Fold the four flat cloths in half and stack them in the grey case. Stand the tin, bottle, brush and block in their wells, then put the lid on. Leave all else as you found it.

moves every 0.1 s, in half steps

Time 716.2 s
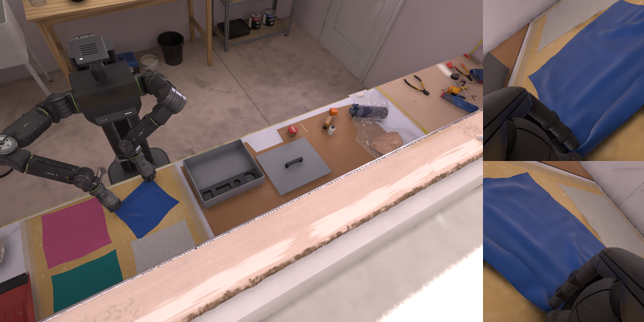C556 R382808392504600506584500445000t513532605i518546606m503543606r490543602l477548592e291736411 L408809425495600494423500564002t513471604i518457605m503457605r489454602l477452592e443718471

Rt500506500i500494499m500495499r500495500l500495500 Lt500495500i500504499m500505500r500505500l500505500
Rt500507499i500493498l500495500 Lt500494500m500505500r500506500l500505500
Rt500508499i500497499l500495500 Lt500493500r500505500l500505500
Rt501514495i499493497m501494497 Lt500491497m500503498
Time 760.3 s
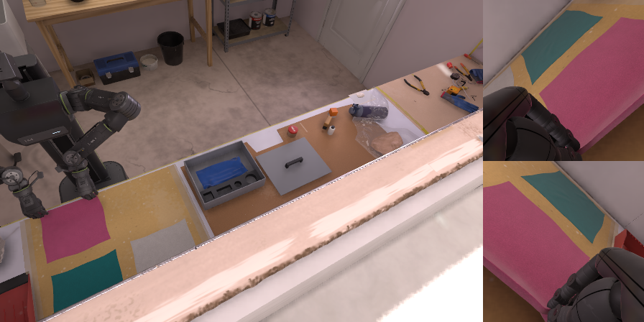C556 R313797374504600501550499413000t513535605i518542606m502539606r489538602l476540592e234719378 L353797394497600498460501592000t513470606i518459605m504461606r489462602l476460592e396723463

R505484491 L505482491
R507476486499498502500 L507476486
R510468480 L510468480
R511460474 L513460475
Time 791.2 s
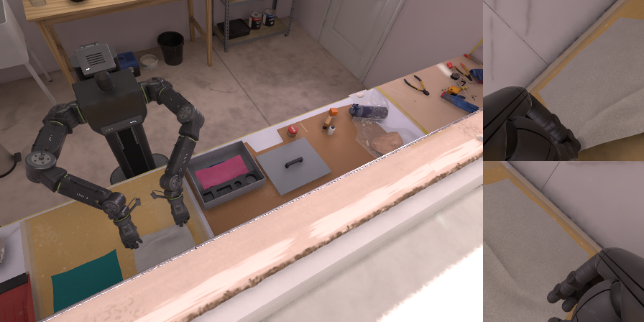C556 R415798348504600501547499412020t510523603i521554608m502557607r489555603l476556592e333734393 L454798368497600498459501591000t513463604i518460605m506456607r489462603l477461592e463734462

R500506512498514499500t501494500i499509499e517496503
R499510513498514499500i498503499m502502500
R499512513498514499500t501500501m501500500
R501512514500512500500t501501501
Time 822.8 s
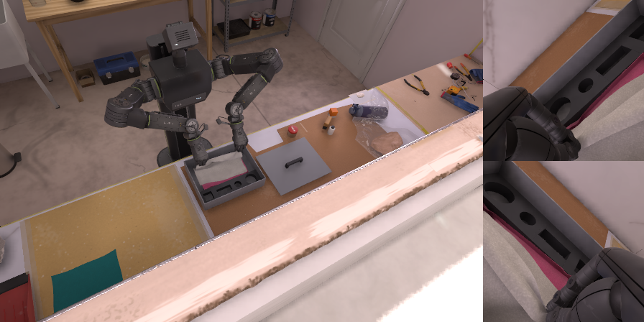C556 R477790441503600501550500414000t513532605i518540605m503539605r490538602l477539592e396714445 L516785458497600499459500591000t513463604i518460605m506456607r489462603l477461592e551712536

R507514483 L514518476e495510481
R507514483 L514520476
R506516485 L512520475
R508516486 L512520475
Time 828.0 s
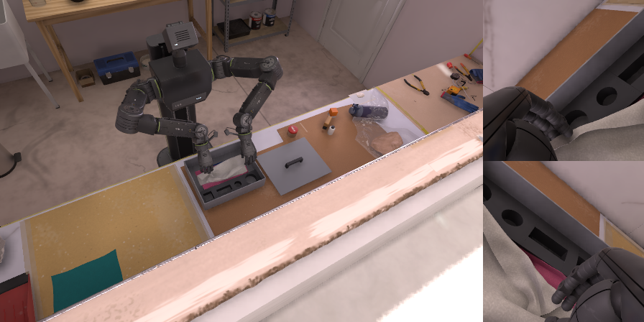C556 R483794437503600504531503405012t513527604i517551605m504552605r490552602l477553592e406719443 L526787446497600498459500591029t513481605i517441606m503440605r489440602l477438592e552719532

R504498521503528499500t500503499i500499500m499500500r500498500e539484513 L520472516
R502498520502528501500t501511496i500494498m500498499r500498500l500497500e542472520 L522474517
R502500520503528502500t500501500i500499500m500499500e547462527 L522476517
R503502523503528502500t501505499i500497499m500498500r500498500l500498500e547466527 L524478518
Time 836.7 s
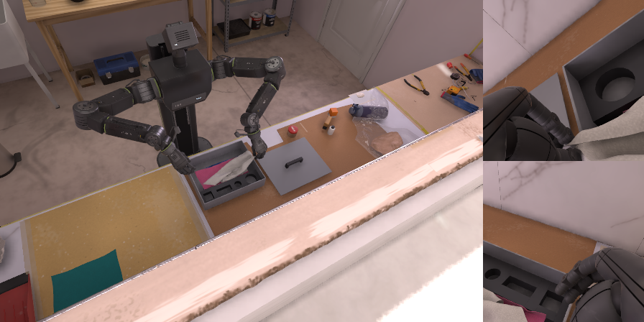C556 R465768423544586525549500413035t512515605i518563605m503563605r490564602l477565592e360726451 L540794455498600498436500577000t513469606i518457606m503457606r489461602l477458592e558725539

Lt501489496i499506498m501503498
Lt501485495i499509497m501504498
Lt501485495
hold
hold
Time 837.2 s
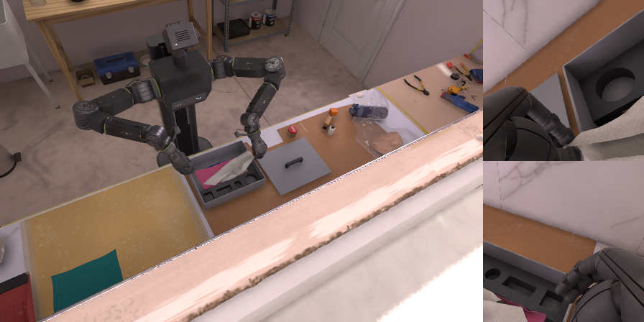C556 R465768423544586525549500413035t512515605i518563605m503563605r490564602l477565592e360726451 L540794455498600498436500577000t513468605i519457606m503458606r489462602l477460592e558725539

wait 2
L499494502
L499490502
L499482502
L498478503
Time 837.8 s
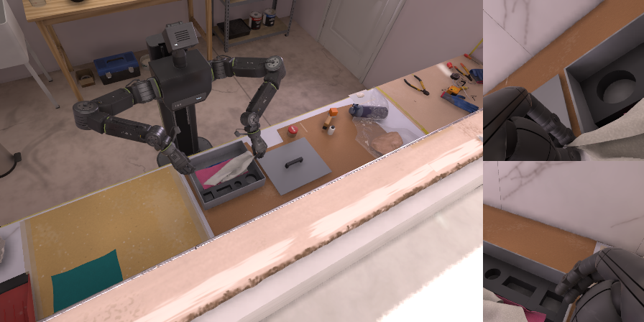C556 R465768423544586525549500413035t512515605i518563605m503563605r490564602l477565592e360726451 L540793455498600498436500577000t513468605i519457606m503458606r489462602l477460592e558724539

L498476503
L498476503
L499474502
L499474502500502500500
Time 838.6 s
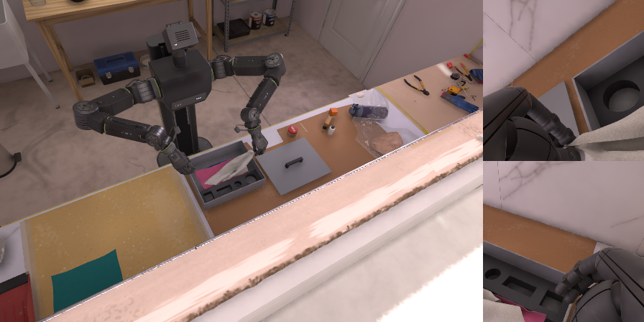C556 R465768423544586525549500413035t512515605i518563605m503563605r490564602l477565592e360726451 L540786455497600498437500578000t513468605i519457606m503458606r489462602l477460592e558722541

hold
hold
L499494502
L497488501
L496480500499502502500
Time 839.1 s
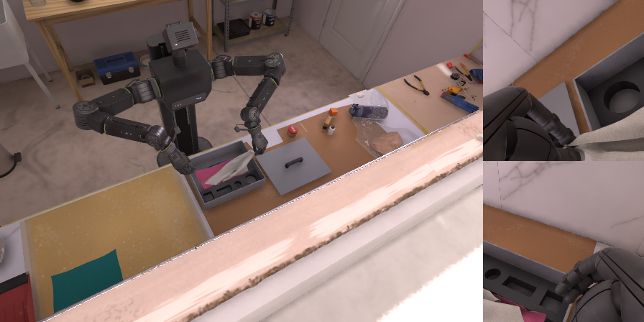C556 R465768423544586525549500413035t512515605i518563605m503563605r490564602l477565592e360726451 L540785455498600498437500578000t513468605i519457606m503458606r489462602l477460592e558721541

L493474500
L491466499499504502500e494484503
L491460499499506502500e492480502
L488454497
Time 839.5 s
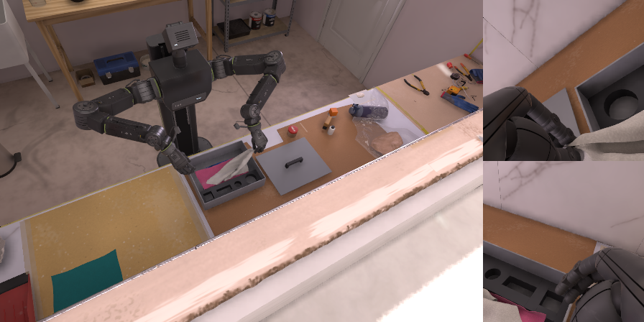C556 R465767423544586525549500413035t512515605i518563605m503563605r490564602l477565592e360726451 L538780455496600497439500579000t513468605i519457606m503458606r489462602l477460592e557719542

L488450497499506502500
L486446496498506503500
L484444495498506503500
L483442493498506503500
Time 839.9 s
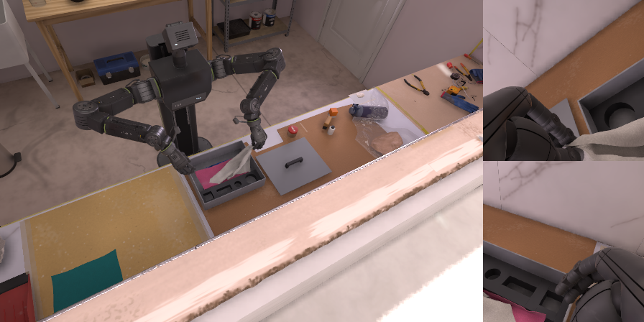C556 R465768423544586525549500413035t512515605i518563605m503563605r490564602l477565592e360726451 L536772454495600497441500581000t512468605i519457606m503458606r489462602l477460592e556716543

L483442493499506502500
L482440492499506502500
L482442492497506501500
L480442491497506501500e484476495
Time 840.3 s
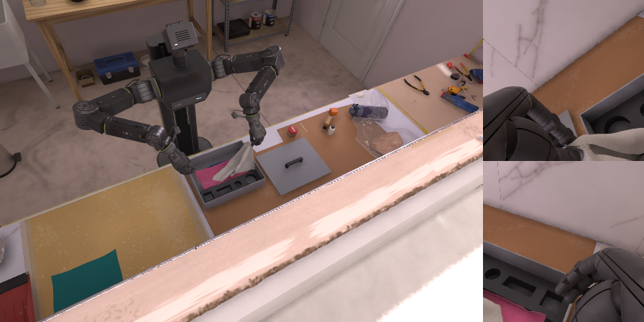C556 R465768423544586525549500413035t512515605i518563605m503563605r490564602l477565592e360726451 L533762452494600496444500583000t512468605i519457606m503458606r489462602l477460592e554713543

L478444490497506501500
L476444489497506501500
L476444489497506501500
L476444489497506501500
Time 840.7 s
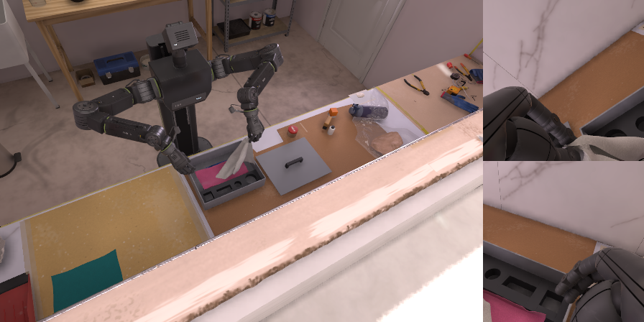C556 R465768423544586525549500413035t512515605i518563605m503563605r490564602l477565592e360726451 L529752450493600495447501585000t512468605i519457606m503458606r489462602l477460592e552709542

L477444487496506500500
L477444487m500504498
L477444487496504500500
L479442488496504502500e481480489
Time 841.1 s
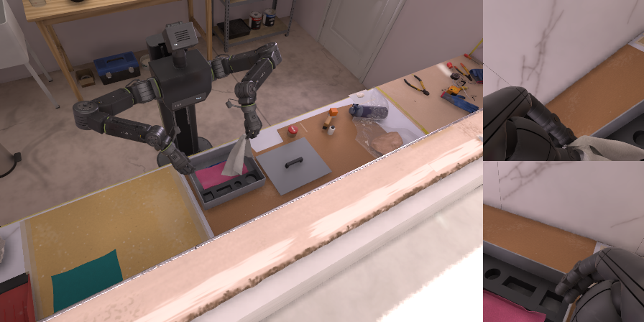C556 R465768423544586525549500413035t512515605i518563605m503563605r490564602l477565592e360726451 L526743447493600493449502586000t512468605i519457606m503458606r489462602l477460592e549707540

L481442489496504502500e480480491
L483442493496504502500e480480491
L485442494496504500500
L486442492496504500500
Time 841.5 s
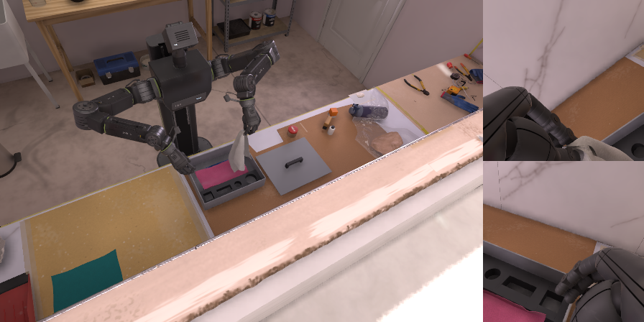C556 R465768423544586525549500413035t512515605i518563605m503563605r490564602l477565592e360726451 L523735445492599492451503587000t512468605i519457606m503458606r489462602l477460592e546703539

L488442493496504500500e476476493
L488442493495504501500e471470497
L490442494e473472498
L491446495496502502500e478480494
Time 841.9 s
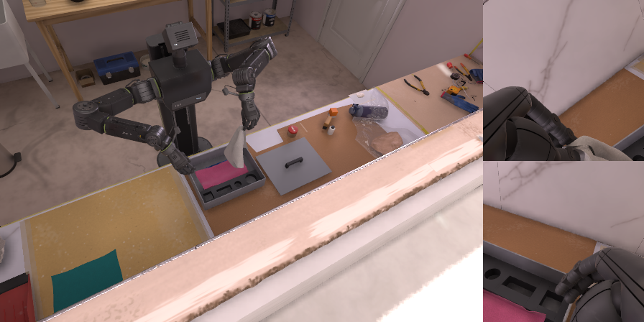C556 R465768423544586525549500413035t512515605i518563605m503563605r490564602l477565592e360726451 L521726444492599490453505588000t512468605i519457606m503458606r489462602l477460592e542699539

L493452496497502501500
L495460497497502501500
L497466498e483486497
L497472501497500501500e483484502
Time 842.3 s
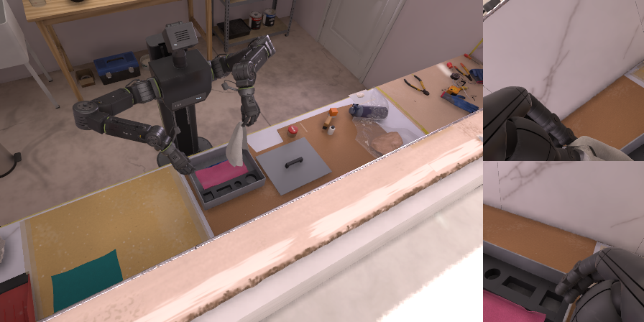C556 R465768423544586525549500413035t512515605i518563605m503563605r490564602l477565592e360726451 L520719442491599489454506589000t512468605i519457606m503458606r489462602l477460592e539697538

L497478501497500501500e485484503
L499486502e490490501
hold
hold
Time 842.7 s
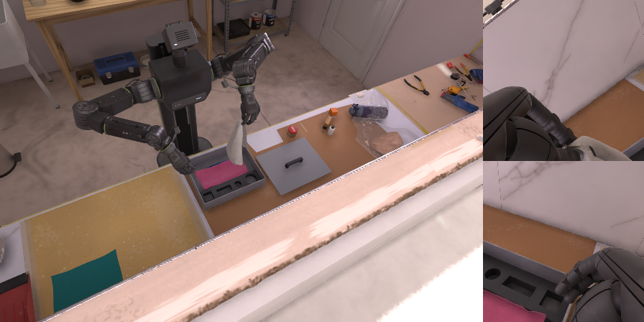C556 R464768423544586525549500413035t512515605i518563605m503563605r490564602l477565592e360726451 L520716442490599488454506589000t512468605i519457606m503458606r489462602l477460592e537694538

hold
hold
hold
hold
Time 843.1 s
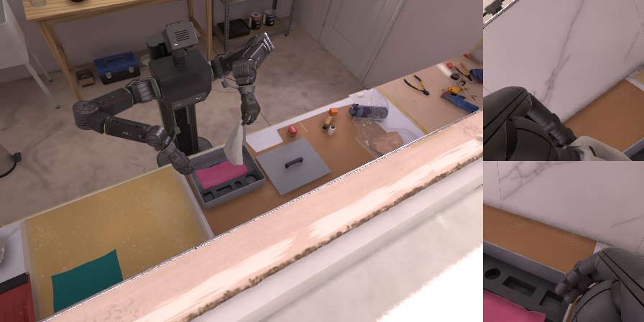C556 R465768423544586525549500413035t512515605i518563605m503563605r490564602l477565592e360726451 L520716442490599488454506589000t512468605i519457606m503458606r489462602l477460592e537694538

hold
hold
hold
hold
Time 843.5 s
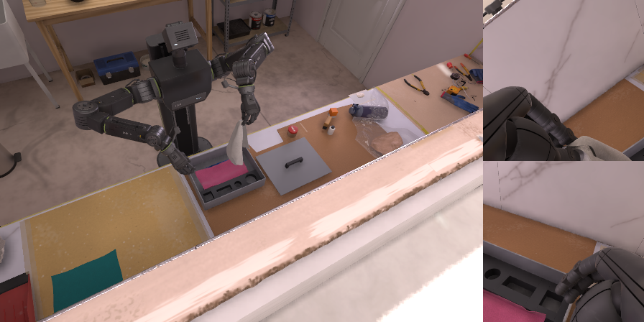C556 R465768423544586525549500413035t512515605i518563605m503563605r490564602l477565592e360726451 L520716442490599488454506589000t512468605i519457606m503458606r489462602l477460592e537694538

hold
hold
hold
hold
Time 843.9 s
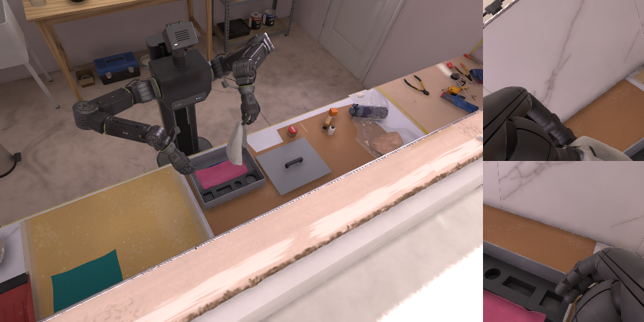C556 R465768423544586525549500413035t512515605i518563605m503563605r490564602l477565592e360726451 L520716442490599488454506589000t512468605i519457606m503458606r489462602l477460592e537694538

hold
hold
hold
hold
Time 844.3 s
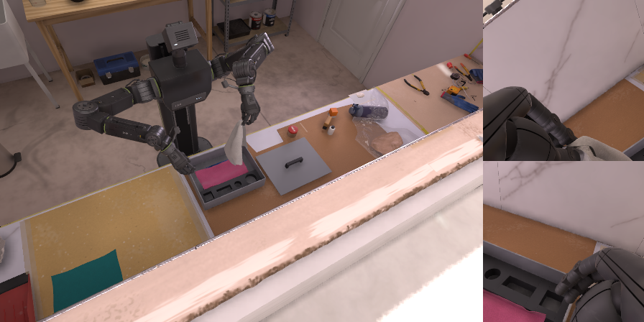C556 R465768423544586525549500413035t512515605i518563605m503563605r490564602l477565592e360726451 L520716442490599488454506589000t512468605i519457606m503458606r489462602l477460592e537694538

hold
hold
hold
hold
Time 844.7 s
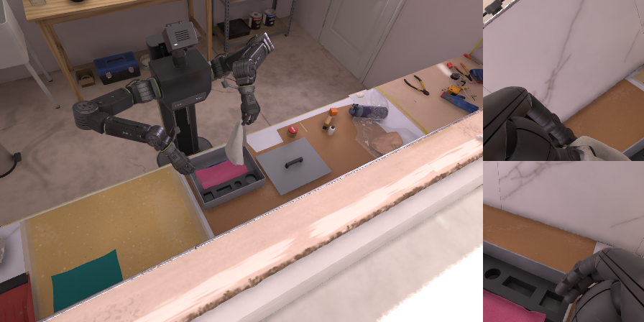C556 R465768423544586525549500413035t512515605i518563605m503563605r490564602l477565592e360726451 L520716442490599488454506589000t512468605i519457606m503458606r489462602l477460592e537694538

hold
hold
hold
hold
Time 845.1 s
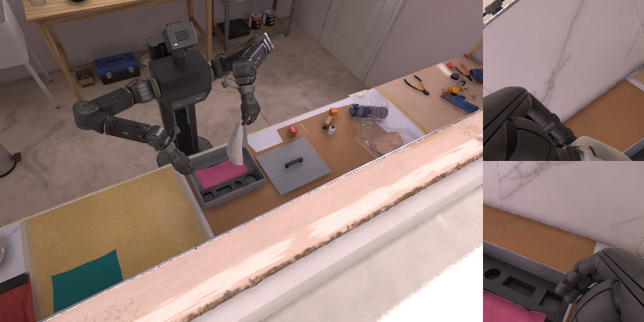C556 R465768423544586525549500413035t512515605i518563605m503563605r490564602l477565592e360726451 L520716442490599488454506589000t512468605i519457606m503458606r489462602l477460592e537694538

hold
hold
hold
hold
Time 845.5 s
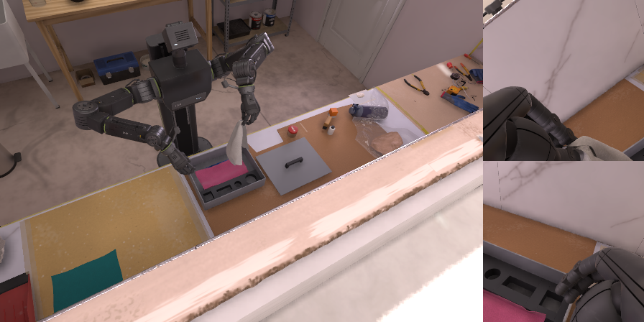C556 R465768423544586525549500413035t512515605i518563605m503563605r490564602l477565592e360726451 L520716442490599488454506589000t512468605i519457606m503458606r489462602l477460592e537694538

hold
hold
hold
hold
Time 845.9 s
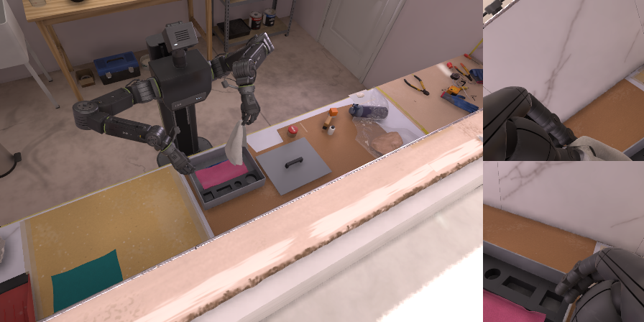C556 R465768423544586525549500413035t512515605i518563605m503563605r490564602l477565592e360726451 L520716442490599488454506589000t512468605i519457606m503458606r489462602l477460592e537694538

hold
hold
hold
hold
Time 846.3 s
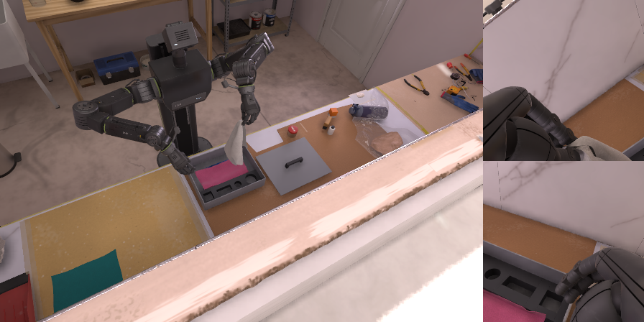C556 R465768423544586525549500413035t512515605i518563605m503563605r490564602l477565592e360726451 L520716442490599488454506589000t512468605i519457606m503458606r489462602l477460592e537694538

hold
hold
hold
hold
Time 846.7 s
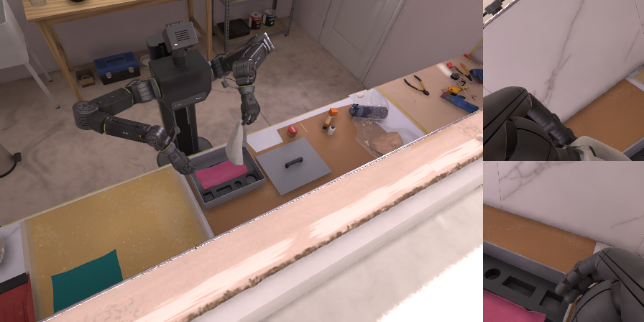C556 R465768423544586525549500413035t512515605i518563605m503563605r490564602l477565592e360726451 L520716442490599488454506589000t512468605i519457606m503458606r489462602l477460592e537694538

hold
hold
hold
hold
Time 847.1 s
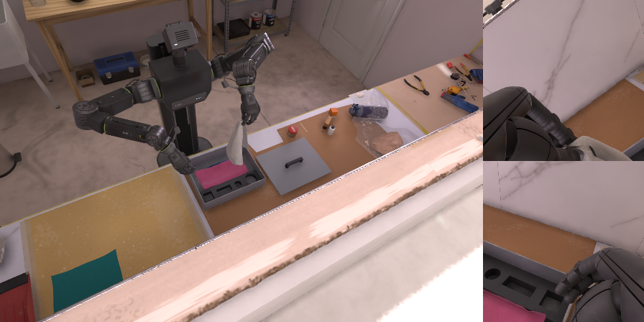C556 R465768423544586525549500413035t512515605i518563605m503563605r490564602l477565592e360726451 L520716442490599488454506589000t512468605i519457606m503458606r489462602l477460592e537694538

hold
hold
hold
R502498504501500498500 L499498502501500498500
R504498505503500495500 L499498502500502496500
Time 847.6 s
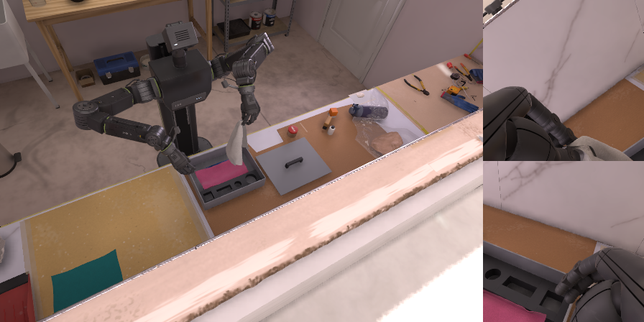C556 R465768423544586525549500413035t512515605i518563605m503563605r490564602l477565592e360726451 L520716442491599488454506589000t512468605i519457606m503458606r489462602l477460592e537694538

R507498504506500490500 L499498502501502494500
R509498505508500486500 L499498502503502490500
R513498505509500480500 L498498503504502489500
R517500507511500476500 L498498503505504487500e481488493
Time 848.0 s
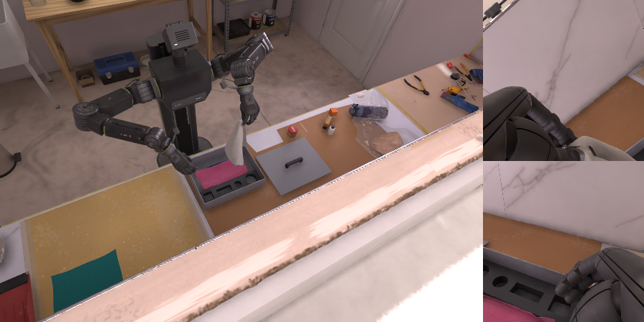C556 R466767423550582528549500413035t512515605i518563605m503563605r490564602l477565592e360728451 L520716442495599490455507589000t512468605i519457606m503458606r489462602l477460592e536694537

R521500508513500473500 L498498503506504485500
R521500508516500472500 L498496503507504483500e471482495
R521498508517500471500 L498498503507504481500
R521498508517500471500 L498498503507504481500
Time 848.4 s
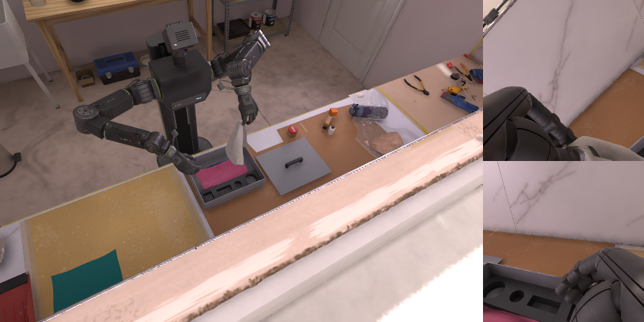C556 R471767424563569536549500413036t512515605i518563605m503563605r490564602l477565592e359731450 L520716442506600494459508591000t512468605i519457606m503459606r489462602l477460592e532691537

R523498509517500471500 L499498502506504482500
R523498509514500471500 L499496502507504483500
R525500510514500471500 L497498501507504483500e478490490
R524500511514500471500 L498498503507504483500
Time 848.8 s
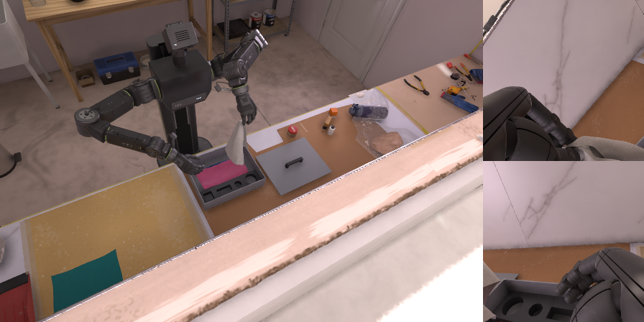C556 R475767425573554541549500413036t512515605i518563605m503563605r490564602l477565592e359734449 L520715442515599498462508592000t512468605i519457606m503459606r489462602l477460592e529690535

R524500511517500471500 L498498503506504482500e472486496
R522500510517500471500 L498498503506504482500
R523500509517500471500 L498498503507504481500
R525500510517500471500 L496498502508504482500
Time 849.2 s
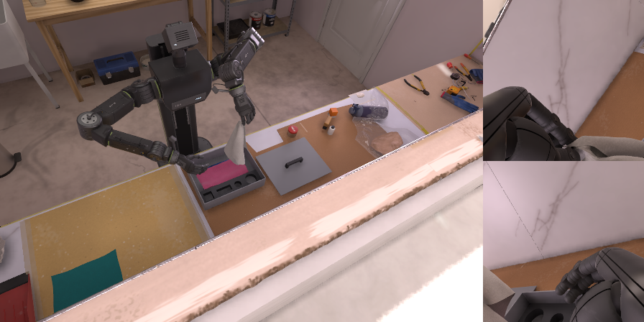C556 R478766427580539545549500413036t512515605i518563605m503563605r490564602l477565592e361738448 L520715442524597500464508593000t512468605i519457606m503459606r489462602l477460592e525688535

R525500510517502471500 L498498503508504482500e479492492
R525500510516502472500e514546487 L498498503507504483500e485496494
R524500511514500471500 L498498503506506482500
R522500510513500473500 L498498503505504484500
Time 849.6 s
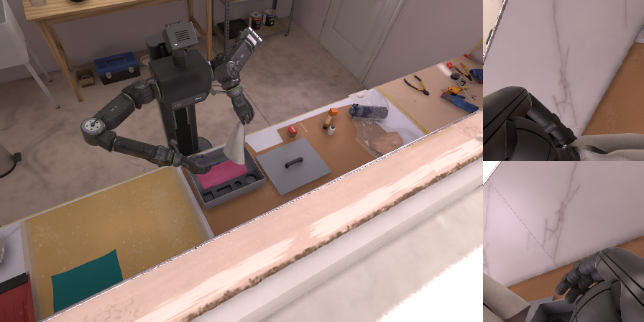C556 R482766428585522548549500413036t512515605i518563605m503563605r490564602l477565592e363745446 L520715442534594504467508594000t512468605i519457606m503459606r489462602l477460592e522686534

R520500509512500475500 L499498502506504485500
R518500508512500479500 L499500502505504487500e483496493
R514500508510500483500
R510500506507500488500 L500498504501502494500
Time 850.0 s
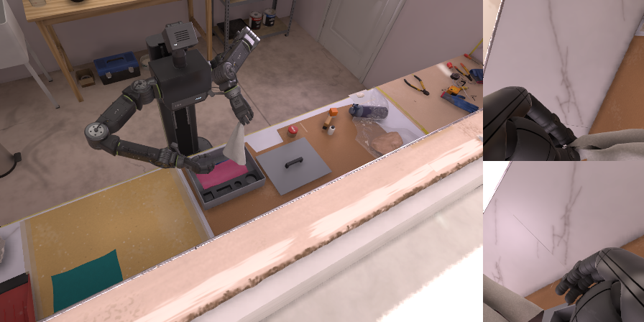C556 R485766429587507549549500413036t512515605i518563605m503563605r490564602l477565592e365750445 L519715442541591506470507595000t512468605i519457606m503459606r489462602l477460592e519686533

hold
R504498505
L501498503501500498500
hold
